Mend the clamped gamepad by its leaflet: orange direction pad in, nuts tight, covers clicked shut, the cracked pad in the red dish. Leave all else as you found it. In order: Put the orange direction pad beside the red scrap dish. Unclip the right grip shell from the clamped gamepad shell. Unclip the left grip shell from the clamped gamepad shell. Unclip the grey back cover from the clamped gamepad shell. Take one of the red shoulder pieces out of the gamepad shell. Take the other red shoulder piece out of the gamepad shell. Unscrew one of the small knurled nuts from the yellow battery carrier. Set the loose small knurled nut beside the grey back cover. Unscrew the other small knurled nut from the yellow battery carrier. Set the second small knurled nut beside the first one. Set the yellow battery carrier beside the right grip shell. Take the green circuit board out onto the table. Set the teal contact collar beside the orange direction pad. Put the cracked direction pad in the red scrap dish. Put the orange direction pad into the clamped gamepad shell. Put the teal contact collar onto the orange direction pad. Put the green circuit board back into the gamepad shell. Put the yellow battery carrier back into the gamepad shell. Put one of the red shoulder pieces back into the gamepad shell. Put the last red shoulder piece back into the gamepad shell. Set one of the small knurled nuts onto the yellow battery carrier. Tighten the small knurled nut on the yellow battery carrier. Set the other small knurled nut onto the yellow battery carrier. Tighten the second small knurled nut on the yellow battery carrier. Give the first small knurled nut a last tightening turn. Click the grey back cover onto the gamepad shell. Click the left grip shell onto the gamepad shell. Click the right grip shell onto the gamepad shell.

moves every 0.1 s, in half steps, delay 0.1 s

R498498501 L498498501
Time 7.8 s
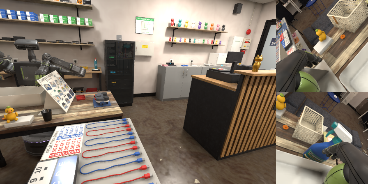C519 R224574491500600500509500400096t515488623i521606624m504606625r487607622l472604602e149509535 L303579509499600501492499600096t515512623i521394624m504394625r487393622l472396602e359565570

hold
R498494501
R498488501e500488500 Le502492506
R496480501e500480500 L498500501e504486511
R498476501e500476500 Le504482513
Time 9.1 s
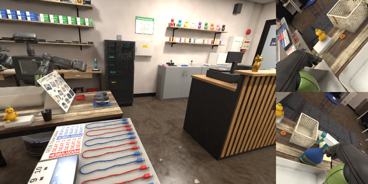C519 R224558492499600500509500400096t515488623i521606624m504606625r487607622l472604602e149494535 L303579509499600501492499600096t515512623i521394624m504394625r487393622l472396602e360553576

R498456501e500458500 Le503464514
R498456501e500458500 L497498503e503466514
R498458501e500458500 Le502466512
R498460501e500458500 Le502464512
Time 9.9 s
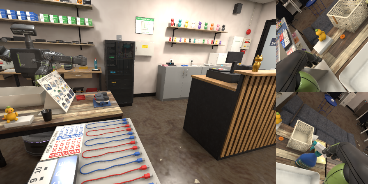C519 R224541491499600500509500400096t515488623i521606624m504606625r487607622l472604602e149476535 L303579509500600501491499600096t515512623i521394624m504394625r487393622l472396602e361538581

R498480501e500480500 Le499484504
R496484501e500486500
R497490503e500492500
hold
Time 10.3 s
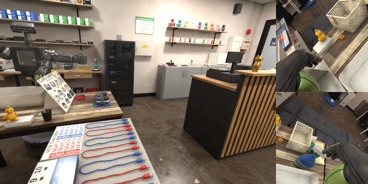C519 R224537491499600500509500400096t515488623i521606624m504606625r487607622l472604602e149472535 L303579509500600501492499600096t515512623i521394624m504394625r487393622l472396602e361535581

L499496503
hold
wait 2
B500499500
B500492500
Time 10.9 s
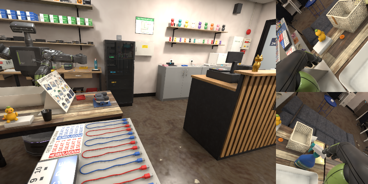C519 R224537491499600500509500400096t515488623i521606624m504606625r487607622l472604602e149471535 L303579509500600501492499600096t515512623i521394624m504394625r487393622l472396602e361534582

B500480500
B500468500
B500457500
B500448500
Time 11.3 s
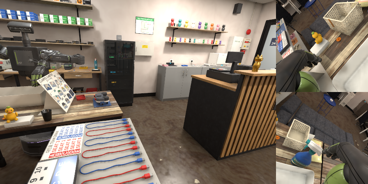C519 R215537491499600500509500400096t515488623i521606624m504606625r487607622l472604602e140472534 L294579508499600501492499600096t515512623i521394624m504394625r487393622l472396602e353535580

R496498501 B500441500
B500437500
B500436500
B500438500
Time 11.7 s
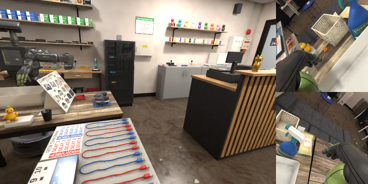C519 R188537488500600500509500400096t515488623i521606624m504606625r487607622l472604602e116472532 L267579506500600501492499600096t515512623i521394624m504394625r487393622l472396602e329535578

B500441500
B500447501
B500455501
B500465500
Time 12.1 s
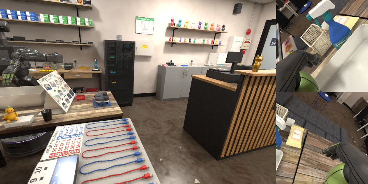C519 R163537486500600500509500400096t515488623i521606624m504606625r487607622l472604602e091471530 L242579504500600501492499600096t515512623i521394624m504394625r487393622l472396602e303534577

B500476499
B500489500
hold
hold
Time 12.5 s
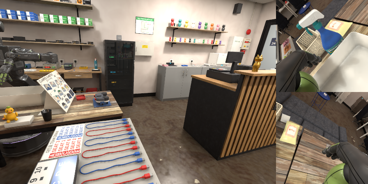C519 R154537486500600500509500400096t515488623i521606624m504606625r487607622l472604602e080471529 L233579504500600501492499600096t515512623i521394624m504394625r487393622l472396602e292534576

hold
hold
hold
hold
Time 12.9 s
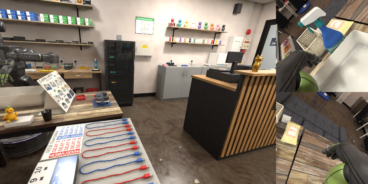C519 R156537486499600500509500400096t515488623i521606624m504606625r487607622l472604602e080471529 L235579504500600501492499600096t515512623i521394624m504394625r487393622l472396602e292534576

hold
hold
hold
hold
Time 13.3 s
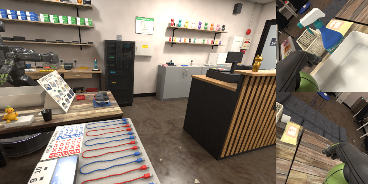C519 R155537486499600500509500400096t515488623i521606624m504606625r487607622l472604602e080471529 L235579504500600501492499600096t515512623i521394624m504394625r487393622l472396602e292534576

Lm500503500
Li498500500m500520498r500513502l500503502
Li496500500m500547483r500546492l502524507
Li495500500m502556459r502561468l506556494
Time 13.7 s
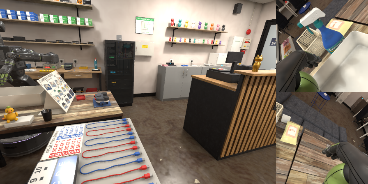C519 R155537486499600500509500400096t515488623i521606624m504606625r487607622l472604602e080471529 L235579504500600501492499600096t515512623i520394624m504406624r487401623l472398603e292534576

Lm502540454r503550450l507561465
Li498500500m502516467r502522454l505538452
Lr501505475
Lm500501495r500500491l500499486
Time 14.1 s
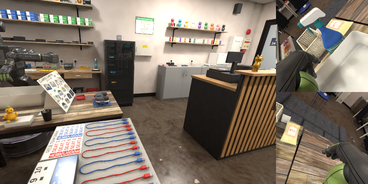C519 R155537486499600500509500400096t515488623i521606624m504606625r487607622l472604602e080471529 L235579504500600501492499600072t515512623i516396624m506456577r490460572l479462568e292534576

Lt500498501i500502501m500500498r500500497l500499496
L504494492t500488501i500511501m500500499
L511490482
L520494472500498500500t500487501i499513498
